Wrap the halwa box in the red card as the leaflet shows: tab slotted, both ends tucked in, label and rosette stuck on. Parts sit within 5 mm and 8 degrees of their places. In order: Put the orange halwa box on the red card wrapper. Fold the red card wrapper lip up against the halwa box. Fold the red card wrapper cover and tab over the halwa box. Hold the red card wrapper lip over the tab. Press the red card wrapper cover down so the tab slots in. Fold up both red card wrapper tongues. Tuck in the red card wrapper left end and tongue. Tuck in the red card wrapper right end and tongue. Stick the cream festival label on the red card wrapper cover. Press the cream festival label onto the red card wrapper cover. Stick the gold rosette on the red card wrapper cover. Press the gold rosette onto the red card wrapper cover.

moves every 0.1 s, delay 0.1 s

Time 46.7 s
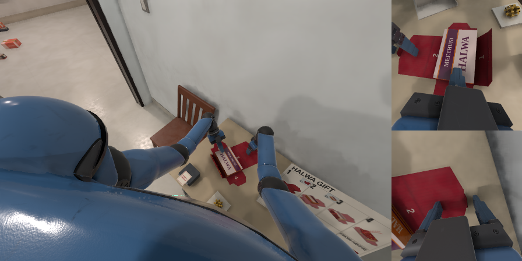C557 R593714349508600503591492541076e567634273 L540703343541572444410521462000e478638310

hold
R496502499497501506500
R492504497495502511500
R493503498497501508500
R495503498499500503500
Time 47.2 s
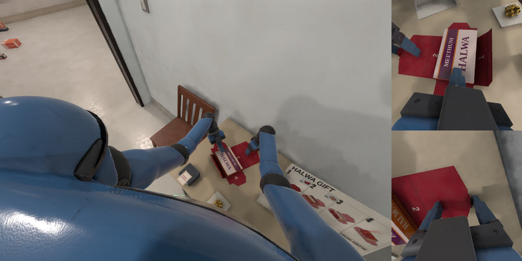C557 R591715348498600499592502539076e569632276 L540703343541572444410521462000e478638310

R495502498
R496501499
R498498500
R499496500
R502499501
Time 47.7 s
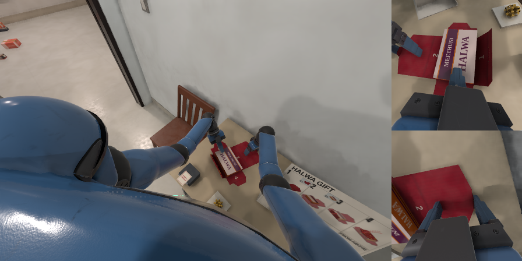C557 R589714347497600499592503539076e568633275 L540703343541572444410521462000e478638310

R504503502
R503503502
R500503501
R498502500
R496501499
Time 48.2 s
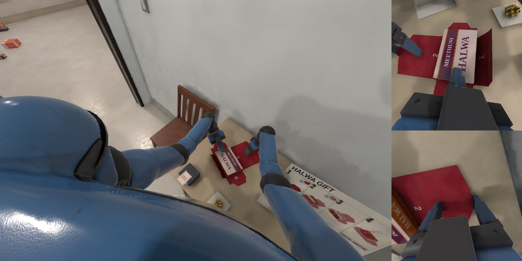C557 R590715347497600499592503539076e569632276 L540703343541572444410521462000e478638310

R497497499
R498492500
R498487500
R497483499
R495479498
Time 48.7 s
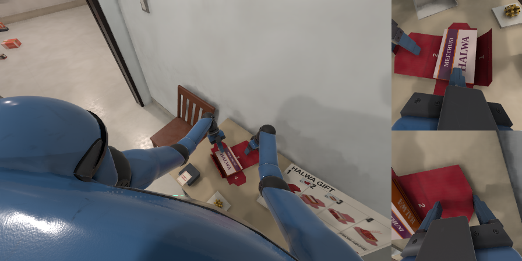C557 R589711347497600499592503539076e568634274 L540703343541572444410521462000e478638310

R492476497
R489473496500500500500
R487472495500500499500
R483472494501500498500
R480473492501500496500
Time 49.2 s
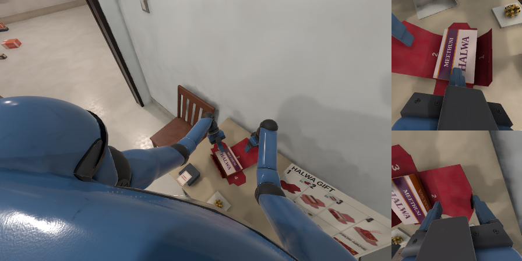C557 R584696345499600500592501539076e564638269 L540703343541572444410521462000e478638310

R477475491501500495500
R476478490502500495500
R473481489503500494500
R471485489503500493500 L500503500
R470489488503500492500 L500496500
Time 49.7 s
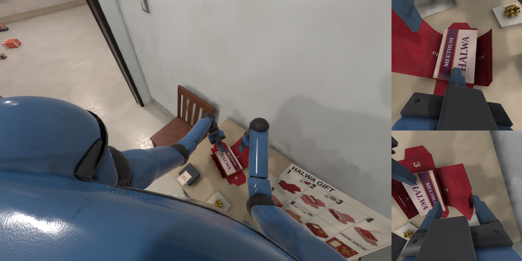C557 R571683339511599505592488538076e557643260 L540703343541572444410521462000e478638310

R469494487503500492470 L499488499502499500500
R472498484502500494500 L490484495506498498500
R478499481502500496500 L477484488509498495500
R485500480501500497500 L464489482509499491500
R491502482 L456495479507500489500
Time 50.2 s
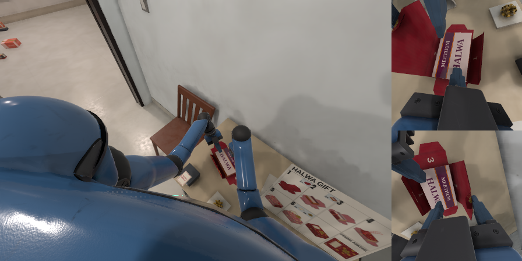C557 R556681330522597510589476538062e549648250 L533697339546575452412530462000e471644299

R493505484 L457504480504500491500
R491508484 L464510485502500494500
R488510485499500502500 L482514493501500497500
R486511485498500504500 L502515501
R486513487498500506500 L516510506
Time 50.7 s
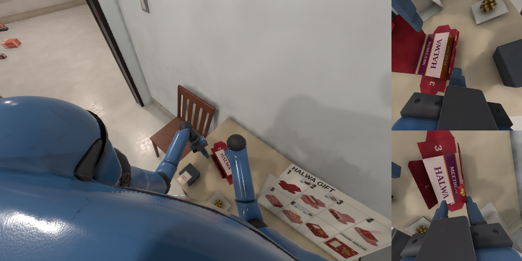C557 R551684322521597509590477538046e549650241 L517701332555571457417543464000e459651282

R486515491498500506500 L521504509
R487515494497500506500 L520501509
R489515495497500507500 L518500508
R492515496497500507500 L513500506499500501500
R494514497497500507500 L508500504498500504500
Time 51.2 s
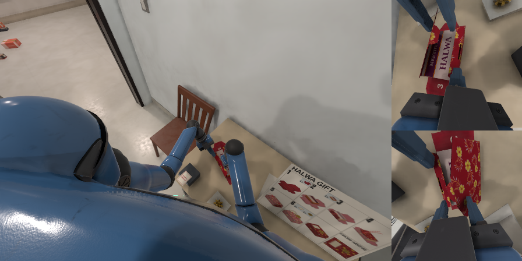C557 R544692317510599504592489539046e549651238 L527702336555571456417542464000e463649289

R495512498497500506500 L504502502497500508500
R497510499498500506500 L502503501496500510500
R498509500498500506500 L500503500497500508500
R499508500498500505500 L498504499
R499507500498500503500 L496504499501500499500
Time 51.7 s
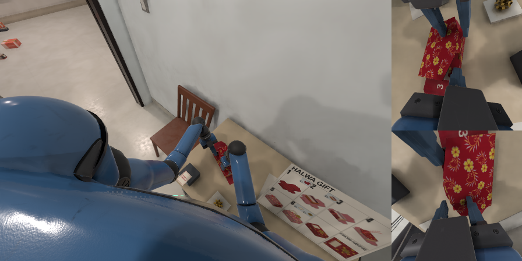C557 R542698317498600499592502539046e550651238 L529702337545575452412530463000e467647294

R500506500499500502500 L494504498502500496500
R503504502 L496504498502499496500
R506503503
R507501504 L502504501499500503500
R508501504 L505504503497500507500
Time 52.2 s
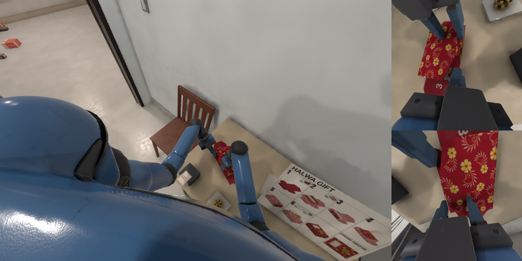C557 R544701317496600498592505539046e551651239 L528703337549574454414535463000e465648292

R506501503 L506504503496500509500
L506504503497500509500
L501504501499500504500
L496503498501500498500
L492503497503500494500
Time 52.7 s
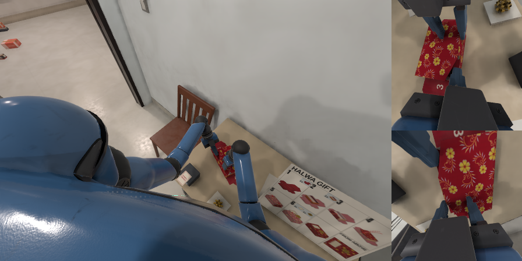C557 R545701318496600498592504539046e550651239 L529702338542576450411524462000e469646297

L492503496504500491500
L494503498503499494500
hold
L500503500501500500500
hold
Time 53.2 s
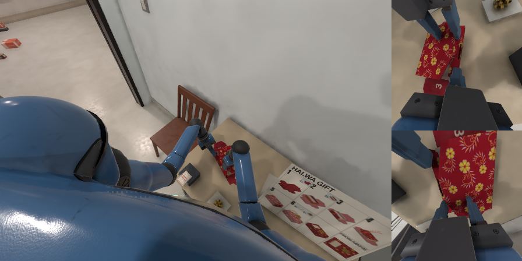C557 R545701318496600498592504539046e551651240 L527703337549574454414535463000e465648292

hold
hold
R500501500 L501503501
L503503501
hold
R501502500
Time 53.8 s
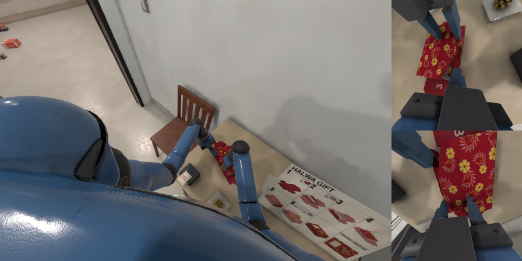C557 R545701318496600498592504539046e551651240 L528702337550574454414535463000e465648292

R500503500500500499500
R500503500501500498500
R500503500501500497500
R500503500
R500503500501500498500 L500503500
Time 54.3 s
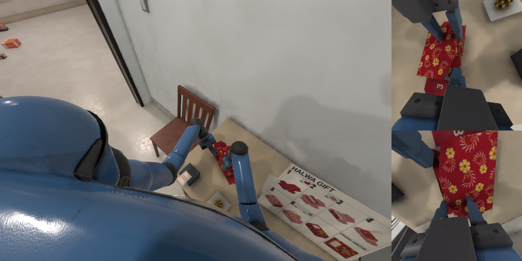C557 R545702318499600500592501539046e550651239 L528702337550574454414535463000e466648292

R500503500 L501503500
R500503500500500499500 L501503501
R500503501500500499500 L501503501
R500503501 L501503501
R500503501 L501503500
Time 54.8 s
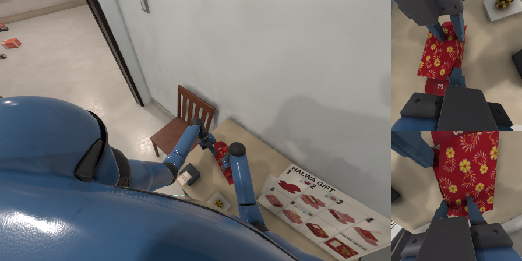C557 R545703318502600501592498539046e550651238 L528702337550574454414535463000e466648293

R500503501500500499500 L501503500
R500504500 L501503500
R500504500
hold
R500500501
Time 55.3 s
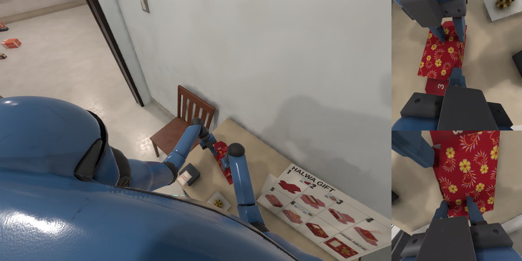C557 R545704318503600501592496539046e550651238 L529703337549574454414535463000e466648293

R501495501
R503487502500500502500
R505482503499500503500 L500503500
R504488502
R502496501
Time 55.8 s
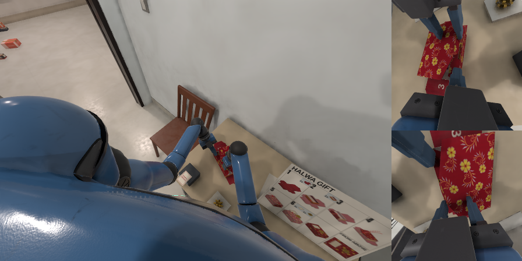C557 R546699318501600501592499539046e550651239 L529702337549574454414535463000e466648293

hold
hold
R496501499500500501516 L498504499
R493501498 L497504498
R495500499500500500500 L496504498
